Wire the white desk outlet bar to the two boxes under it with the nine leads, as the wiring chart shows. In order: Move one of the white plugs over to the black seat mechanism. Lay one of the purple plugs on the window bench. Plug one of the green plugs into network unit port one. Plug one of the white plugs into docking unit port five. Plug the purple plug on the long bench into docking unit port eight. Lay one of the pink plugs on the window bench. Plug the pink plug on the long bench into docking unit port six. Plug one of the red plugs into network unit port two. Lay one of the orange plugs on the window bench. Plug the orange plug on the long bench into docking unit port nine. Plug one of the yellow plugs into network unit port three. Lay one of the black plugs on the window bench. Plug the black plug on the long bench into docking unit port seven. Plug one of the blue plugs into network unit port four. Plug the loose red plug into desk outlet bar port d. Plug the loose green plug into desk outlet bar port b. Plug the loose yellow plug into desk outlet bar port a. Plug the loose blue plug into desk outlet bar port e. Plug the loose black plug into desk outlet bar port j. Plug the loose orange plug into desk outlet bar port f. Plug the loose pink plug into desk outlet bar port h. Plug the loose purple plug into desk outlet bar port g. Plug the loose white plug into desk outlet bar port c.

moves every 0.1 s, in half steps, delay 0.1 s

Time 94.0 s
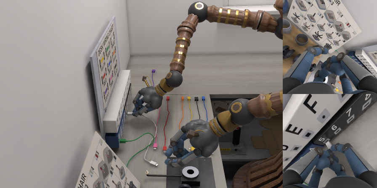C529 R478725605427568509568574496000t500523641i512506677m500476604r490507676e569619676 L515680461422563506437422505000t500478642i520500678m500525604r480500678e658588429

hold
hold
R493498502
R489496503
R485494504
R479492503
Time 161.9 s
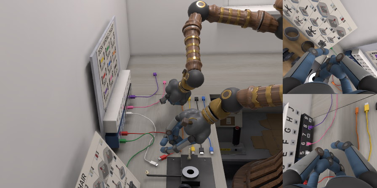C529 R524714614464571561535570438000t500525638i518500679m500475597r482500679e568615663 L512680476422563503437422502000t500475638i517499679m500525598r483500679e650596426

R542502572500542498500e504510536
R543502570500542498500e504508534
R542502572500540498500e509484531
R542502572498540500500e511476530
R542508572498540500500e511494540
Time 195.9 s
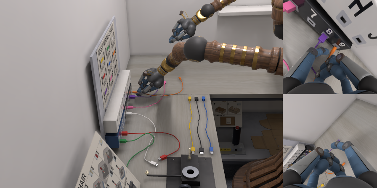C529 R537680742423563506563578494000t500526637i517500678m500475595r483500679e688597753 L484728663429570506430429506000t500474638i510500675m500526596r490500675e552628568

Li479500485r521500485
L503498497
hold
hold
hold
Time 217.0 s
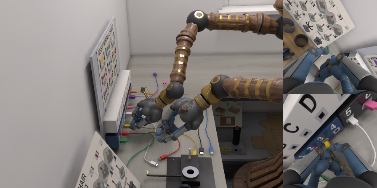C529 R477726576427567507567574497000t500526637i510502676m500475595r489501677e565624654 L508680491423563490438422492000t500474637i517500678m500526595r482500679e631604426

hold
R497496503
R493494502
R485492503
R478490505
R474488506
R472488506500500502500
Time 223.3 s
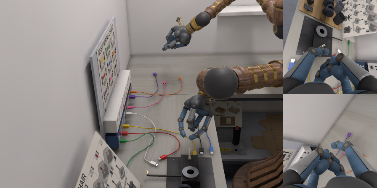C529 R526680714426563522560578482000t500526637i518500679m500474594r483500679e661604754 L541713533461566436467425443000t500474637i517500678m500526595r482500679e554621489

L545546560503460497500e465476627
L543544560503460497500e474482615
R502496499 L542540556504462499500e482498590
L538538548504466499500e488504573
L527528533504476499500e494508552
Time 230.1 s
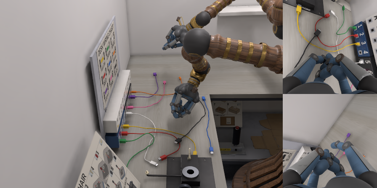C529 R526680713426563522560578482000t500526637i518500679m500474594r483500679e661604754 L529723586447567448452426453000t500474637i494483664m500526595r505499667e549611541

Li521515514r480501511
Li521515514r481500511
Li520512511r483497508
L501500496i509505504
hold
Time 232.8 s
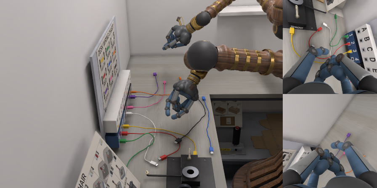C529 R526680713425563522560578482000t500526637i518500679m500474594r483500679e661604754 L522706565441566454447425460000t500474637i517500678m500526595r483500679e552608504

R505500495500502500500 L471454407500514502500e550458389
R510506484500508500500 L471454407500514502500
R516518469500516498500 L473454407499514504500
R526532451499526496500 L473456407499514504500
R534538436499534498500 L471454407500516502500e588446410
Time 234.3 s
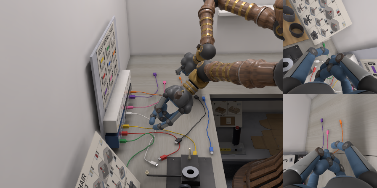C529 R549708673466568565531573439000t500527637i518500679m500474594r483500679e590612715 L504680510427563473441422478000t500474637i517500678m500526595r483500679e598599442

R539544433497540497500e433492395
R537544433495540497500e445510406
R536546435495540497500e454536427 L503498503
R536546437495538497500e460532427
R535542443496536499500e467530432
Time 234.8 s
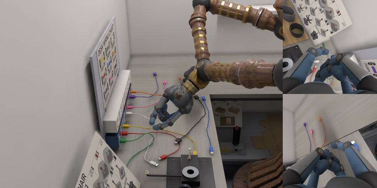C529 R561722653495571571506571430000t500526637i518500679m500474594r483500679e575615690 L504680511427563472441422478000t500474637i517500678m500526594r483500679e598599442

R528532451496530501500e478532456
R520522470496520499500
R510510486498510500500
R505504497
hold
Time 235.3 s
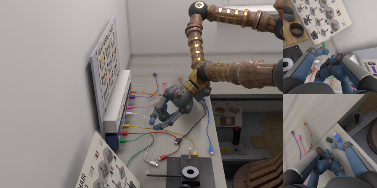C529 R565728645506571570494570429000t500527637i518500679m500474594r483500679e571621683 L504680511427563472441422478000t500474637i517500678m500526595r483500679e598599442

hold
hold
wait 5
R501500504 L503496505
hold
hold
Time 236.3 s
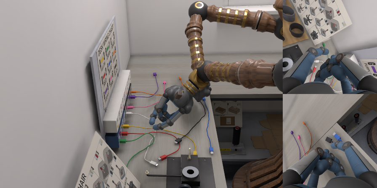C529 R565728646506572570494570429000t500526637i518500679m500474594r483500679e571621684 L504680511427563473441422478000t500474637i517500678m500526594r483500679e598599443

hold
Ri505500500r495500500
hold
hold
hold
hold
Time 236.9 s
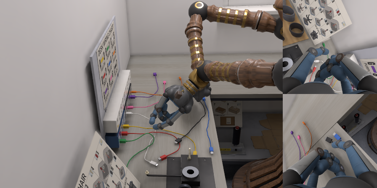C529 R565728646506572570494570429000t500527637i522500679m500474594r478500679e571621684 L504680511427563472441422478000t500474637i517500678m500526595r483500679e598599443

hold
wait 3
R504502509500494500500
R506506518498486500500
R509510529498476500500
R511514540500466500500
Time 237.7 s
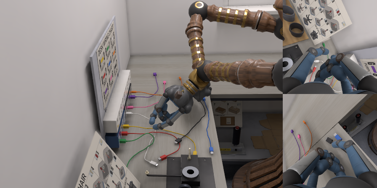C529 R566729649499572569502569428000t500527637i522500679m500474594r478500679e572620686 L504680511427563473441422478000t500474637i517500678m500526595r483500679e598599443

R512518544500462500500e511486523
R510518542500464500500e511486523
R508520533500472502500e508496518
R507522522500482502500
R505520512500490500500
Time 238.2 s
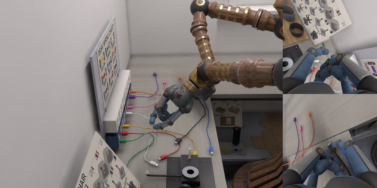C529 R567734658480572567521570431000t500526637i523500679m500474594r478500679e575618692 L504680511427563472441422478000t500474637i517500678m500526594r483500679e598599443

R503518505
R502510500
hold
R501504502i500504500r498504501
Ri500506500r498505501
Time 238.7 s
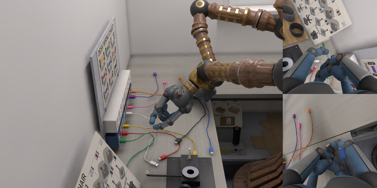C529 R567737659478572566523570432000t500527637i522498679m500474594r478498678e574620691 L504680511427563472441422478000t500474637i517500678m500526595r483500679e598599443

Ri489505499r511504499
Ri482503492r518503492
Ri484503493r516503493
Ri488504493r512504493
hold
hold
Ri489505494
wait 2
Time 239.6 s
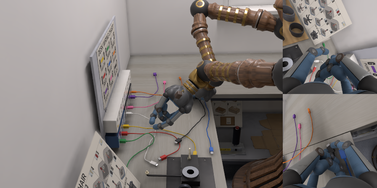C529 R567737659478571566523570432000t500527637i518498678m500474594r483498678e574620691 L504680511427563472441422478000t500474637i517500678m500526595r483500679e598599443

hold
R502484507498502500500
R502464517498504500500
R503452540500510500500
R501450564500518500500e539448553
R500464586500524500500e546452563
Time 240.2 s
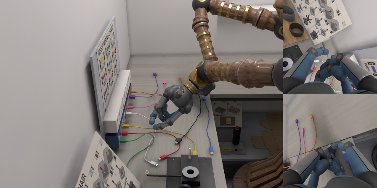C529 R567728667483572567518569430000t500526637i518503678m500474594r483503678e580611700 L504680511427563472441422478000t500474637i517500678m500526594r483500679e598599443

R500480601500526500500e555486586
R499496605500526500500e559518597
R500508603500524500500
R501520591502522500500
R500526574502518500500
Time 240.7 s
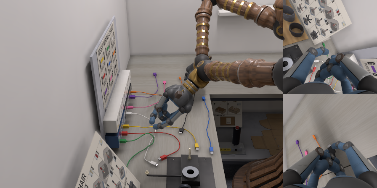C529 R567728694500572569501569428000t500527637i518503678m500474594r483503678e595611721 L504680511427563472441422478000t500474637i517500678m500526594r483500679e598599442

R501534546500512500500
R502538519
R501530504
R502518500501500502500e489514493
R502508500
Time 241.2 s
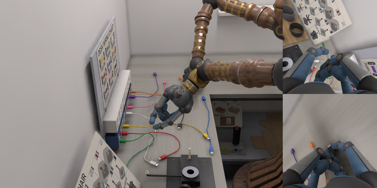C529 R567736700503572569497569428000t500527637i518503678m500474594r483503678e596617724 L504680511427563472441422478000t500474637i517500678m500526594r483500679e598598442

hold
R502502500
hold
Ri504500500r493500500
Ri506501500r489501500
Ri508501500r489501500
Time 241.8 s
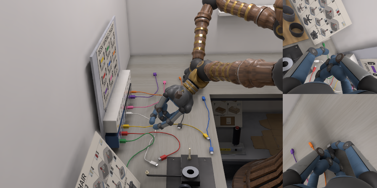C529 R567737700503572570497570428000t500526637i520501678m500474594r479502677e596617723 L504680511427563472441422478000t500474637i517500678m500526594r483500679e598599442

Ri508502501r489502500
Ri506502502r493502501
Ri502503503r499502502
hold
hold
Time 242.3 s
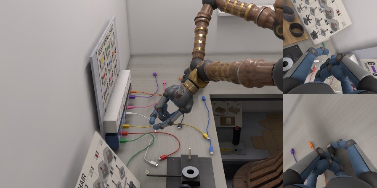C529 R567736700503572570497570428000t500527637i524502679m500474594r471502679e596617723 L504680511427563472441422478000t500474637i517500678m500526595r483500679e598598442

Ri493500499r512500499
Ri490501498r511500500
Ri487501496r511500499
Ri490502496r510501498
Ri495503496r507503497
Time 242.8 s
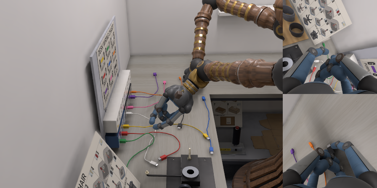C529 R567736700503572570497570428000t500526637i517501679m500474594r480501680e596617723 L504680511427563472441422478000t500474637i517500678m500526594r483500679e598599442

R501498502i499503496r503504496 L503498505
R501488502i504503498r495505498 L507502514500498500500e481528502
R499468504500496500500i505501498r489505500 L514508528500492498500e461552507
R495436505500490500500i506498501r489502500 L520520552502484499500e425552539
R492412508500486500500i503497502r497497500e541452524 L527528575500476498500e394518579
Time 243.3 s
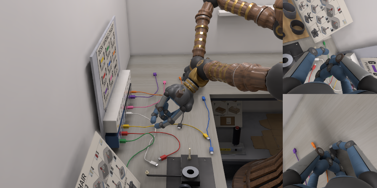C529 R566729701500572570499570428000t500527637i522504676m500474594r473506678e598610724 L506682517429564469442423474000t500474637i517500679m500526595r483500679e590606445

R487408518502478500500i500497503r504495501e550452531 L534532589501472496500e383512607
R487430521502478500500r506495501e542458521 L530524579500476498500
R493464511502488500500i498498500 L517512539
R500492500i499499500
L501500496500498498500
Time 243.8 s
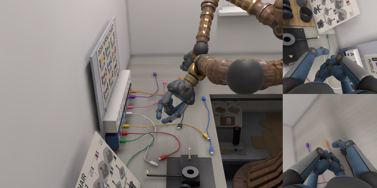C529 R563714704491571569509570429000t500526637i522500679m500474594r477501679e607601729 L512688531436565459446424465000t500473637i517500679m500526594r483500679e572609462

hold
hold
R500490502500496500500e505504505 L504502509500498500500
R495480503500492500500e515506516 L509506523500494500500
R486472513502480500500e529502526 L520518552500484498500
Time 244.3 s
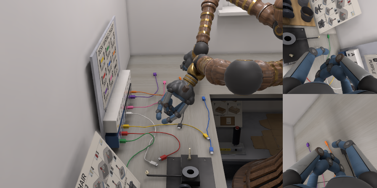C529 R563712704489571569511570430000t500527637i522500679m500474594r477501679e609602731 L513689533437565458446424463000t500474637i517500679m500526594r483500679e569610465

R478468521504468501500e547502536 L530530579500474498500e422524611
R475466527504462501500e558500541 L535536595500470498500e424494642
R476468529503462503500e565504545 L536534597501470496500e440466654
R477466525501462502500e574518551 L539534594503470497500e456460656
R478466523501462502500e579526554 L537534591503470497500e469478645
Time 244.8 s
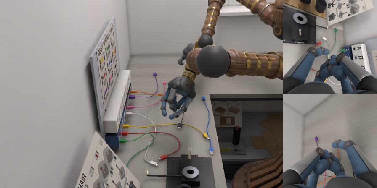C529 R555704710467569564533572439000t500527637i522500679m500474594r477501679e626603742 L522698557452567444456426449000t500474637i517500679m500526594r483500679e553607502

R475468525503462505500e583518547 L535534591505470497500e475494636
R475468525503462505500e587520542 L534536591505470497500e481514621
R475466525503462503500e588506534 L534536589505470497500e490516617
R473466524503462505500e591508530 L534538587505470497500e492528607
R473466526501462504500e593518531 L533540586505472497500e498532602
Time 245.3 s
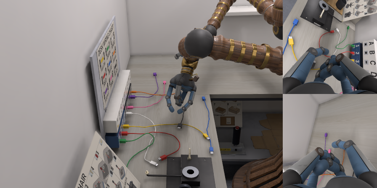C529 R547695717445567550550574456000t500526637i522500679m500474594r477501679e649605752 L532709582471570434472428436000t500474637i517500679m500526594r483500679e549609536

R475468527501462504500e591508522 L530552579505474497500e503534597
R475466527501462504500 L524566561504480499500e502546577
R473466524501460504500 L517574539504488499500e498562551
R472466524501460504500e576510510 L508560516504494501500
R473466526499462504500e569520511 L503538503
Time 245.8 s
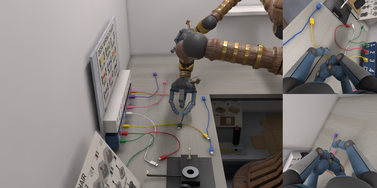C529 R539687724430565529561576477000t500527637i522500679m500474594r477501679e671604755 L538726597483571432482430431000t500474637i517500679m500526594r483500679e549622555

R475468527499464504500 L502516500
R476470523499466506500e534486496
R482476516499474504500e521496499
R489486512499484504500e510504500
R495492505e502504500
